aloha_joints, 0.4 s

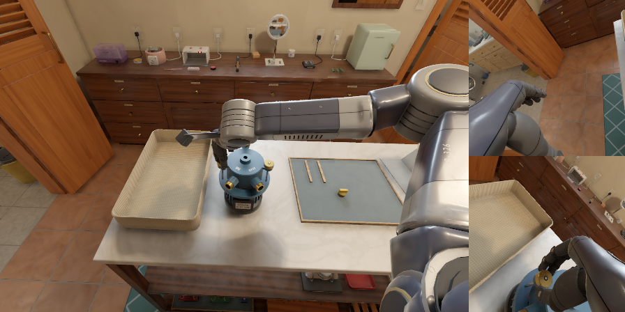R joints 30 103 -98 100 66 -67 77, 519 -58 204, -1 1 -100, 100 4 0, 20, tips 14 29 124, 24 63 126, 6 64 125, -10 43 56, -22 42 51. L joints 95 86 -58 113 76 -91 33, 378 440 308, 0 0 -100, -94 -35 -1, 96, tips 15 12 123, 21 -106 124, 4 -106 125, -13 -107 122, -28 -104 102. Torso joints 631. Base. Head -12 45. Camera 100 -4 640, 70 -15 -70, -21 -98 1
[1.660, 1.500, -1.011, 1.969, 1.333, -1.588, 0.568, 1.00, 0.015, 0.012, 0.123, 0.021, -0.106, 0.124, 0.004, -0.106, 0.125, -0.013, -0.107, 0.122, -0.028, -0.104, 0.102, 0.517, 1.790, -1.713, 1.743, 1.144, -1.171, 1.343, 0.21, 0.014, 0.029, 0.124, 0.024, 0.063, 0.126, 0.006, 0.064, 0.125, -0.010, 0.043, 0.056, -0.022, 0.042, 0.051, 0.631, 0.000, 0.000, 0.000, -0.208, 0.787]

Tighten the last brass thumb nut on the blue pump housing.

[1.660, 1.499, -1.013, 1.970, 1.331, -1.587, 0.570, 1.00, 0.015, 0.012, 0.123, 0.021, -0.106, 0.124, 0.004, -0.106, 0.125, -0.013, -0.107, 0.122, -0.028, -0.104, 0.102, 0.200, 1.806, -1.788, 1.497, 1.262, -1.664, 2.049, 0.05, 0.017, 0.039, 0.122, 0.023, 0.058, 0.124, 0.006, 0.060, 0.124, -0.010, 0.044, 0.055, -0.022, 0.042, 0.051, 0.632, 0.000, 0.000, 0.000, -0.208, 0.787]
